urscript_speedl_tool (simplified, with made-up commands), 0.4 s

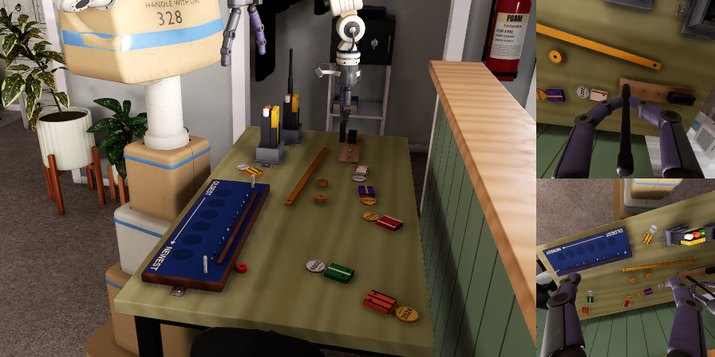R -49 200 1081, 0 100 0, 50 0 87, 126, tips 0 -74 146, 0 74 147. L 206 408 1284, 0 100 0, 1 0 100, 4, tips 0 11 145, 0 -10 146. Base. Camera 533, 0 42 91, 100 -1 0

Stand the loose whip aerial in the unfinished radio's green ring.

right: speedl(in_tool([0.000, 0.000, 0.000, 0.00, 0.00, 0.00]), a=5)
right: rq_move(0)
right: set_thumb([0.000, 0.000, 0.000])
right: set_index([0.000, 0.000, 0.000])
left: speedl(in_tool([0.169, 0.039, -0.141, -0.01, -0.01, -0.41]), a=5)
left: rq_move(255)
left: set_thumb([0.000, 0.000, 0.000])
left: set_index([0.000, 0.000, 0.000])
set_base([0.000, 0.000, 0.000])
